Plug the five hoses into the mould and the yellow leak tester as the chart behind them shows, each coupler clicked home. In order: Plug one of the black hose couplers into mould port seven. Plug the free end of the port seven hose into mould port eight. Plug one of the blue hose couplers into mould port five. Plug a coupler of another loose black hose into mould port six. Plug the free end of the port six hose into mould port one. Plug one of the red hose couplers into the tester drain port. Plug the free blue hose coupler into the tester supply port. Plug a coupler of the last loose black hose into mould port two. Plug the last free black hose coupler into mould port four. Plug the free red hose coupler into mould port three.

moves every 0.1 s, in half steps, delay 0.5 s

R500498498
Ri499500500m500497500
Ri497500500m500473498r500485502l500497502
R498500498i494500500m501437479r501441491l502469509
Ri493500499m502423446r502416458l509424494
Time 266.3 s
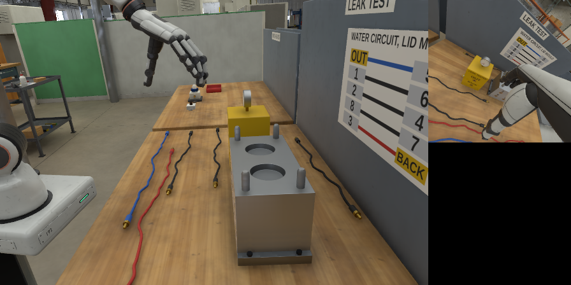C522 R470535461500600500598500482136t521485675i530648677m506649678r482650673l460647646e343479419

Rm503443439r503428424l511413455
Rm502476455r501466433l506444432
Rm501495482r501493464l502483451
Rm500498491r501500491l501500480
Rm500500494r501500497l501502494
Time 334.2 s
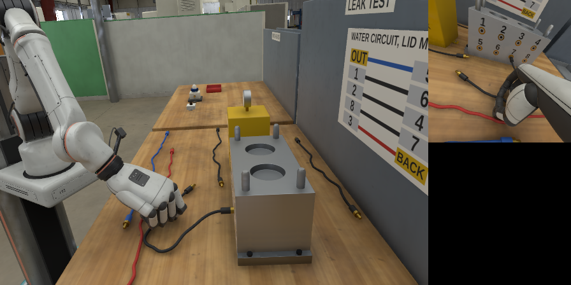C522 R463615407508597525595500468000t525556654i526575656m509565588r485561579l468560572e372487455

R500496500t499487500i498514499m500500513r500498511l501498510
R500496500t500491500i499509501
R498492501m500499505r500498505l501498504
R498478501m500500502r500499502l501500502
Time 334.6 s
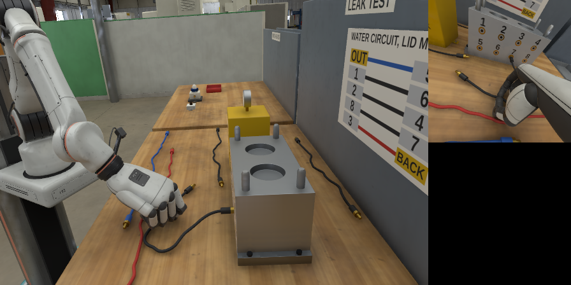C522 R463615407508597525595500468000t525555654i526577657m509563590r485560580l469559573e372487455

R500460500t500501500
R502440504502500499500t500501500
R504426514504504498500
R510424540511512495500
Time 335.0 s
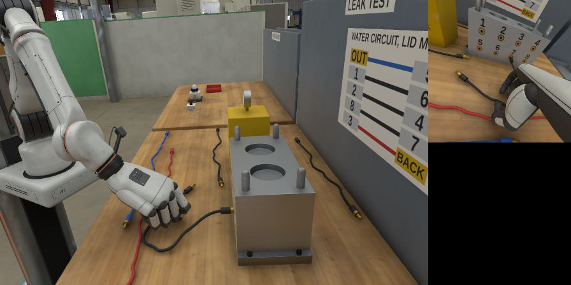C522 R463614407508597525595500468015t524541655i525592656m509562604r486558592l469556584e372486455

R520434566518518491500
R526450583522520490500
R530470587524522489500
R524500570520518491500
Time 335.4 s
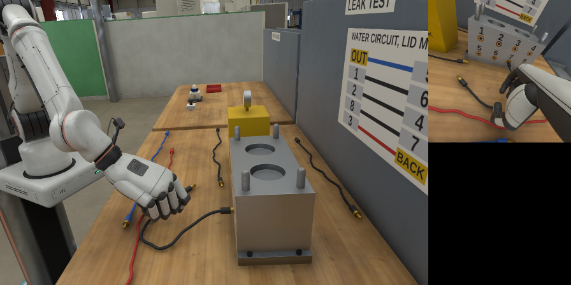C522 R464604408509596525595500468015t524541655i525592657m509562605r486557594l470556585e367483461

R516526548513510494500
R508552523507504497500
R503570507502500499500
R503564501
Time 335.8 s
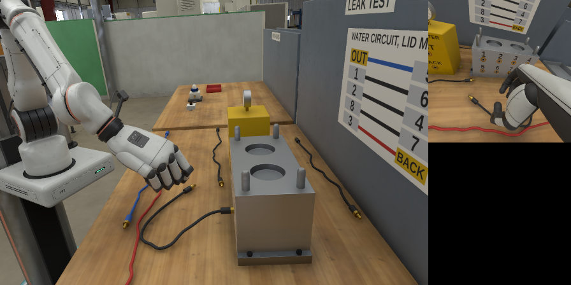C522 R469591423519591536589499455015t524541655i525592657m509562605r486557594l470556585e360480471

R501546502500500500500
R499522503
hold
R498498501
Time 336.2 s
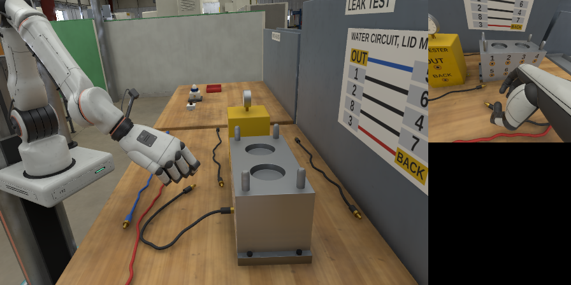C522 R473598432525587542586500448015t524541655i525592657m509562605r486557594l470556585e364481469

hold
R498500501500502500500
R500504504500510500500
R502508508500518500500
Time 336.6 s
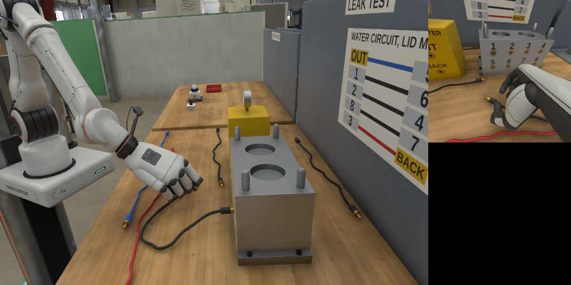C522 R474607433525587542586500449015t524541655i525592657m509562605r486557594l470556585e368482466

R502510510500520500500
R501514511500520500500
R504520509
R507526510498504501500
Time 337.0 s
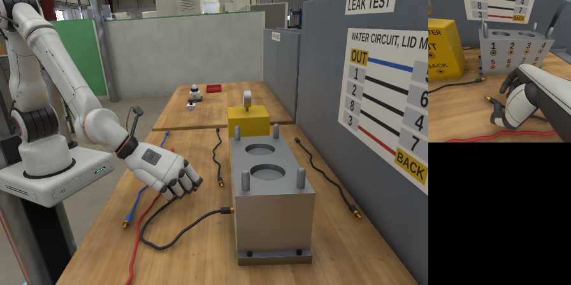C522 R474607433526587541585500447015t524541655i525592657m509562605r486557594l470556585e368482467

R506524504
R501516502
R500506500
hold
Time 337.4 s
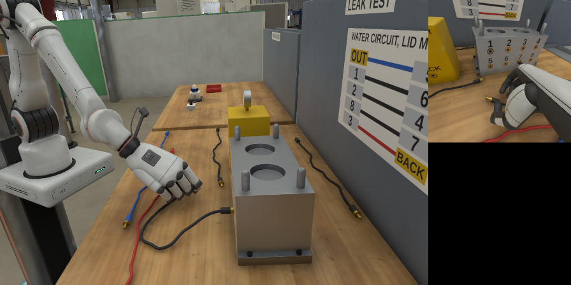C522 R475609434531587538577500436015t524541655i525592657m509562605r486557594l470556585e368482469

hold
Rt500504500i500496500
hold
hold
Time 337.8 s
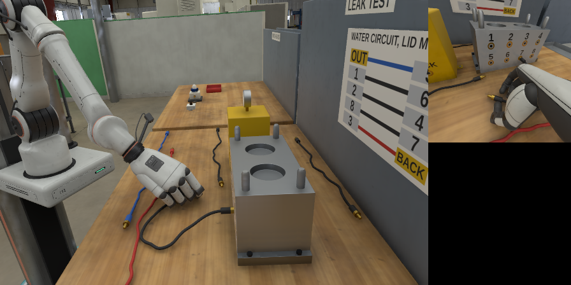C522 R476614435531588537576500435014t525541654i525592656m509562605r486557594l470556585e371483467

Rt499503501i500496501
Ri500496501
Ri500496501
Rt499503500i500495500
Rt499504500i500495500
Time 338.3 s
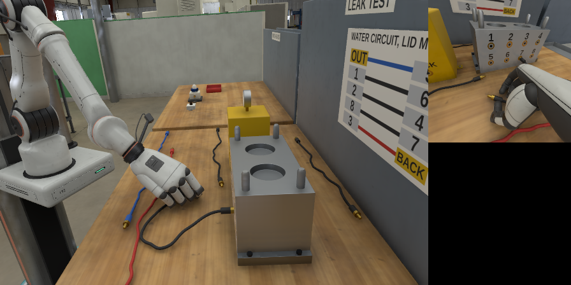C522 R476614435532588537576500435011t525544654i525589656m509562605r486557594l470556585e371483467

Ri500495500
Rt499502499i500498499l500500499
Rt501509496i502491495m500500496r500501497l500500497
Rt501516492i503485491m500499495r500500496l501500496
